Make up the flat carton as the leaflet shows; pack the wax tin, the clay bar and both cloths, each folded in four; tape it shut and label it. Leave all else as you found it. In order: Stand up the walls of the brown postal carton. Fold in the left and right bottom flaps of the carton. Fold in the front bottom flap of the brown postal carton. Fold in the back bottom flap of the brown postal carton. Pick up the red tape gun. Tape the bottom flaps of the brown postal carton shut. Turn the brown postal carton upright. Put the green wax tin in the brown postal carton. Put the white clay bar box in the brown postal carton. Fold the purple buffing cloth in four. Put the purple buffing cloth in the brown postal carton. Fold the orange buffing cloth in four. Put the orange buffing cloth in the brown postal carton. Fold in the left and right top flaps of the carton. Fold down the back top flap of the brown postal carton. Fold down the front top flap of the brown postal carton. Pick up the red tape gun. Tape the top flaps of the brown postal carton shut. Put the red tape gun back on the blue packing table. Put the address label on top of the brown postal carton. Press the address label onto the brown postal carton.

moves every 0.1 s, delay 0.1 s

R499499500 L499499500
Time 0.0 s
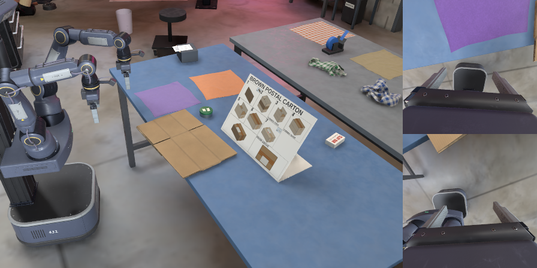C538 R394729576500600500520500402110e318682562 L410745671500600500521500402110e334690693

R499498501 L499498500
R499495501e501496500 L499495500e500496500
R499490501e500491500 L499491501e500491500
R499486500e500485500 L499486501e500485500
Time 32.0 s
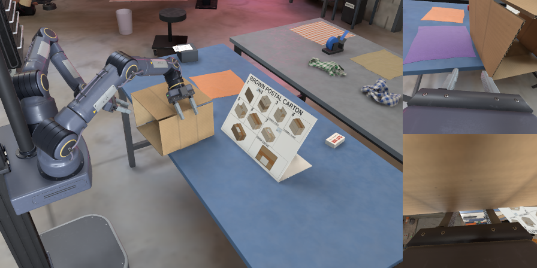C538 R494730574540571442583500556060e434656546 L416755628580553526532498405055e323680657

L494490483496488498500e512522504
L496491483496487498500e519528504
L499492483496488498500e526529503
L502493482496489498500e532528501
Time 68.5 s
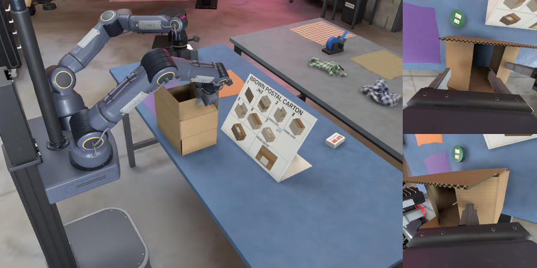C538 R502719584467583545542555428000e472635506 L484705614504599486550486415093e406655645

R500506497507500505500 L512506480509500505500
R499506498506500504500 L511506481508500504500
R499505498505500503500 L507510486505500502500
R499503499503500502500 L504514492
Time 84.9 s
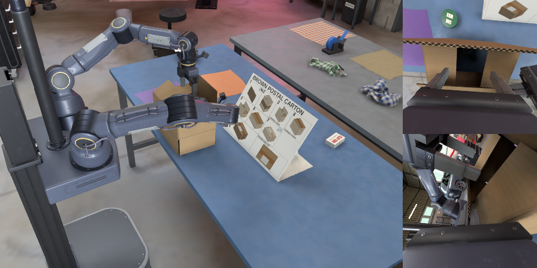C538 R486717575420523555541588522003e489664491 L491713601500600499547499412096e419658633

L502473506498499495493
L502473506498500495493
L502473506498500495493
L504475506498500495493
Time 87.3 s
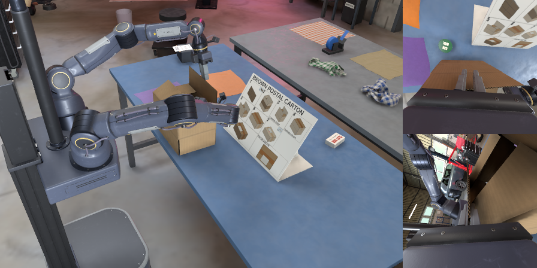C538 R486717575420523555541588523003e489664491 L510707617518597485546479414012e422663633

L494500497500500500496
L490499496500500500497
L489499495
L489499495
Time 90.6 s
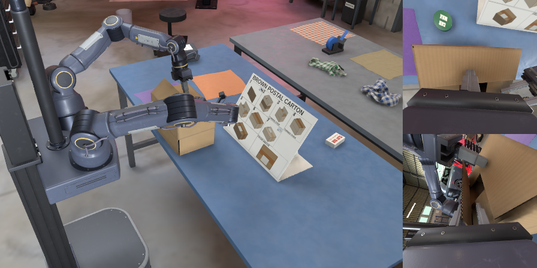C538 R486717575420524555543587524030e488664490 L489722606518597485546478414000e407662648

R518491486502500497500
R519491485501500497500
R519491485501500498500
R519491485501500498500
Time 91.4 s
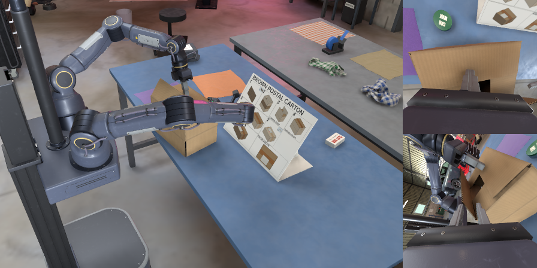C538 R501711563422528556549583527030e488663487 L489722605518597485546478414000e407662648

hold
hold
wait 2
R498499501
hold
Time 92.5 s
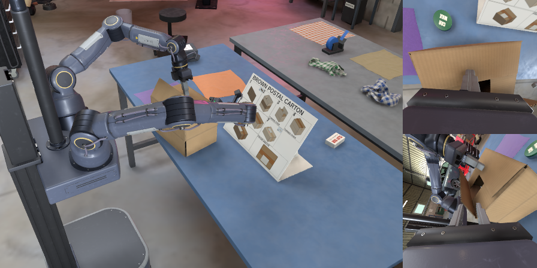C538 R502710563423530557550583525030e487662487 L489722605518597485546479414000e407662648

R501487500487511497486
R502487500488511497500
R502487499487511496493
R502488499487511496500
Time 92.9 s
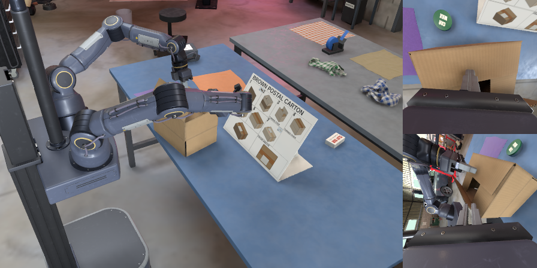C538 R503704563435544562556583501007e481650484 L489722605518597485546478414000e407662648

R500487500487511496500
R494493501487511497500
R486498503487511497500
R482501504488511497500
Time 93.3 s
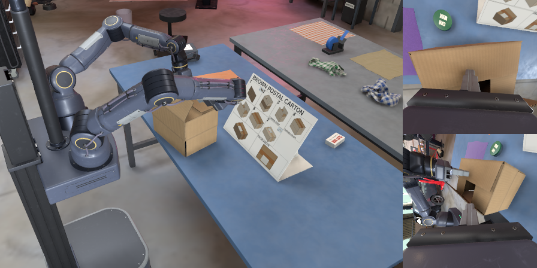C538 R503700563447558562558578476000e473639484 L489722605518597485546478414000e407662648

R481501504488511496500
R481502504487511496500
R481501504487511497500
R481501504487511497500
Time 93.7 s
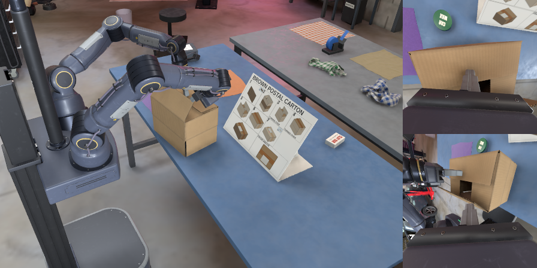C538 R496701564460571557556569454000e463629485 L489722605518597485546478414000e407662648

R482502504488510497500
R484504505492506498500
R488507506
R490509506
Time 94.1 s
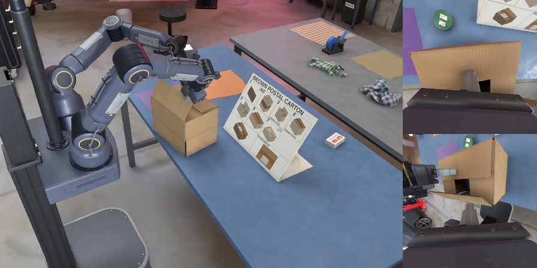C538 R489702566470581550551558437000e456622486 L489722605518597485546478414000e407662648

R491509507
R497509507
R504509507
R508508507
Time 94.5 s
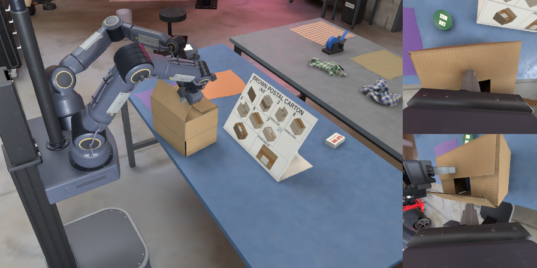C538 R486706569470581550551558436000e457623488 L489722605518597485546478414000e407662648

R509506508
R508507507
R507508507
R507509506
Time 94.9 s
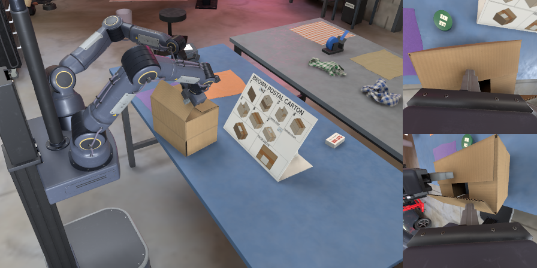C538 R490710572469581550551558436000e461626491 L489722606518597485546479414000e407662648

R507511506
R506511506
R505513505
R504513504
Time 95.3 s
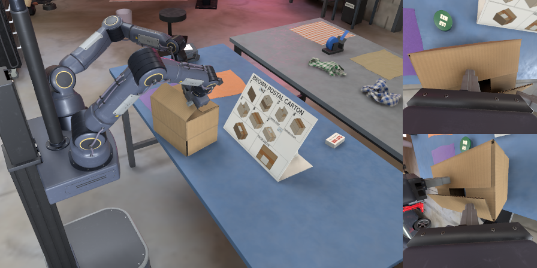C538 R493714575469581550551558436000e465629493 L489722606518597486546479414000e407662648

R503514503
R502514503
R502513502
R501508501
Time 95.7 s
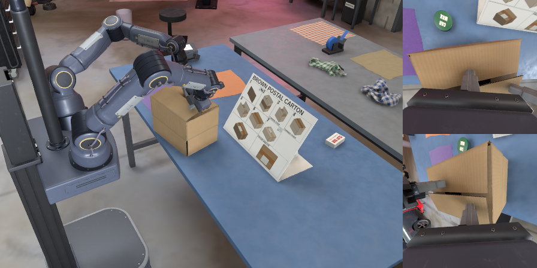C538 R494719576469581550551558436000e469632495 L489722606518597486546479414000e407662648

R500504501500501499500
hold
hold
R498500499500503500500 L500501499500503500500
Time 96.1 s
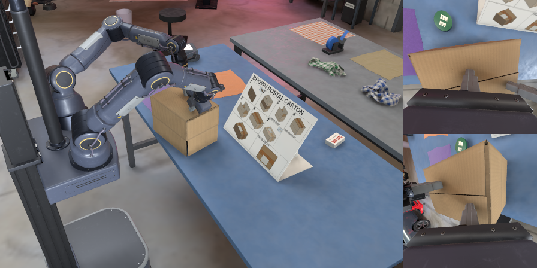C538 R495721576470581550551558436000e469633495 L489722606518597486546479414000e407662648

R497500499500505500500 L501501499500505500500
R496500498500506500500 L502501499500506500500
R494501498500506500500 L503501499500506500500
R493501498500506500500 L504501500500506500500
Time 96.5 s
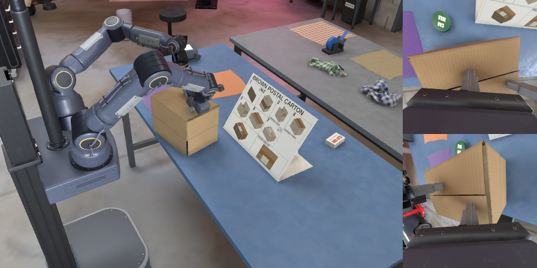C538 R495721576473581552547558434000e468631494 L489722606517597485542479412000e408662648

R493501498499506501500 L504501500500506500500
R493501498499506501500 L503501500500506500500
R494501498500506501500 L503501500500506499500
R493501498500505500500 L503501500500506499500
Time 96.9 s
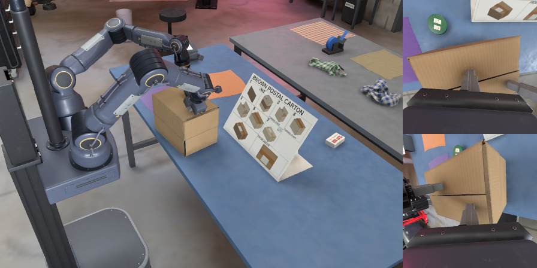C538 R493721576478581554541558429000e465629493 L491722605515597483534479408000e410664647

R493501498499505500500 L503501500500506499500
R494501499499503501500
L501501501
R497502499500500501500
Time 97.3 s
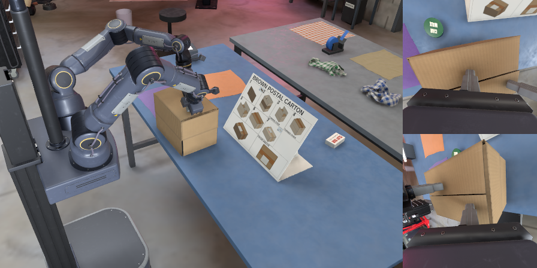C538 R492721575482581555536558427000e463627492 L492722605514597482527478406000e411665646

hold
hold
R496495499 L501495501
R494490498 L502489502
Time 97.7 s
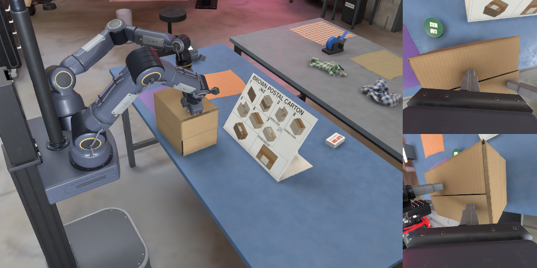C538 R492721575482581556536558427000e464627492 L492722605514597481527478406000e411665646

R493486497 L503485503
R491487496 L504486503
R491487495 L505487504
R490488495 L507487504
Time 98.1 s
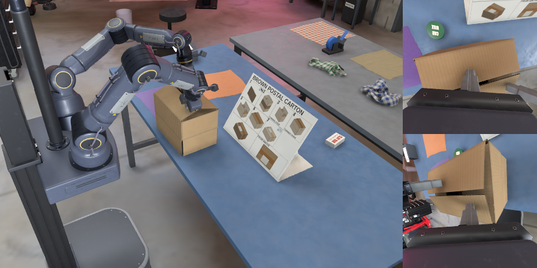C538 R490716575482581555536558427000e460625491 L493717606515597482527478406000e411663645

R489489494 L508488505
R489487494 L507486505
R493474496 L504473503
R497462498499499499510 L499462502501500500508
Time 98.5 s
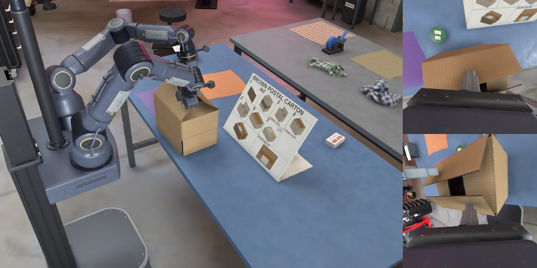C538 R487711572482581555536558427000e455622488 L496712608515597482527478406000e413662643

R500467493497494497508 L490466505503498499500
R501481488496489495511 L480481510504496499511
R502489485495486494500 L475489514505494499500
R502490485494485494507 L475490514505494499506
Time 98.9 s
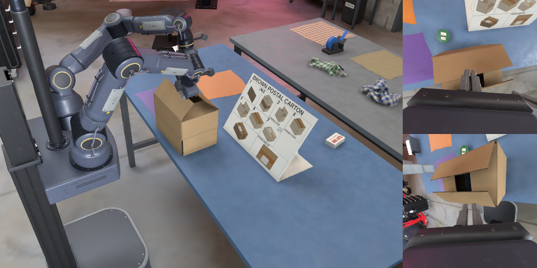C538 R487700569481584551543554428010e449619487 L493700610516598485529481406011e410655642

R502490484494485494500 L475489514505495499500
R502489484494486494516 L475489514505495499506
R502489484494486493500 L475489513505494499500
R502489484494486493506 L475489513505494498506
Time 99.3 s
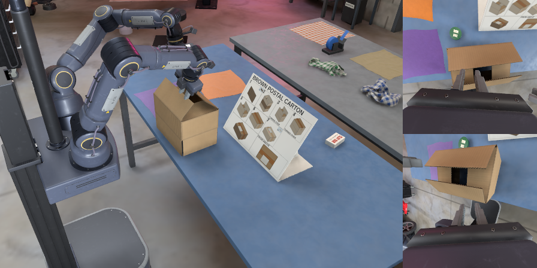C538 R488695563479589540562544435023e448618486 L483696616518598494537487408023e399649646

R503490484494485493500 L476489513505494498500
R503489484494485493505 L475489514505494499505
R503489485494486494500 L475489513505495499500
R503489485494486494506 L475489513505495499506
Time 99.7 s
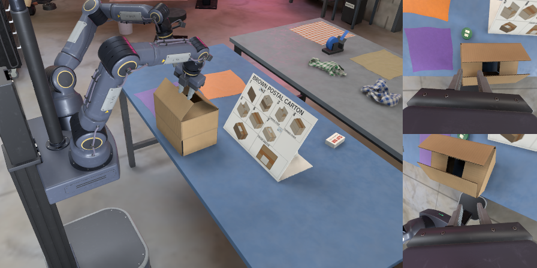C538 R490691556481594527579531447034e447617486 L473691622521598503544493411034e388642648

R503489484494485494500 L475488514506494499500
R503490485495487494500 L477490513505494499500
R501494490496492496500 L485494507
R500497495 L493497503501499500500
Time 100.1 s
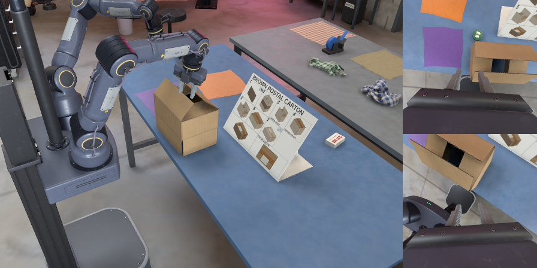C538 R491687550485597517590521462040e445617486 L464687628522597512551499414040e377636647

L499499500
hold
hold
hold
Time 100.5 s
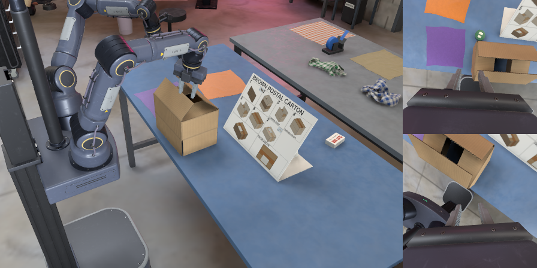C538 R491686549486598514591519464040e445617486 L462687629522597513552499415040e375636647

hold
R499500499
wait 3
B501502501
B503509504
B506519509
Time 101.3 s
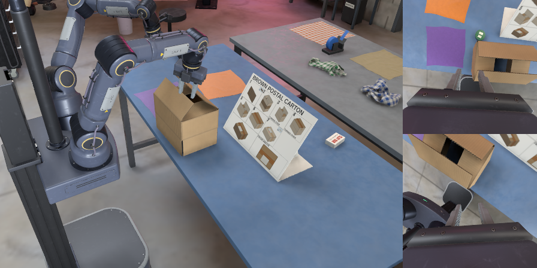C538 R491686550486598514591519464040e445617486 L462687629522597513552500415040e375636647

B510530513
B513539517
B516548521
B517554525
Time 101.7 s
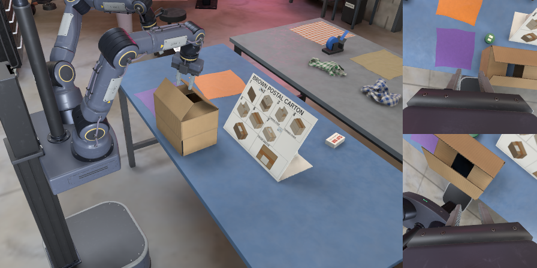C538 R488686568485598514593519468040e444617500 L455687647522597514556500417040e369636659

B519561527
B520564529
B521567530
B521568531
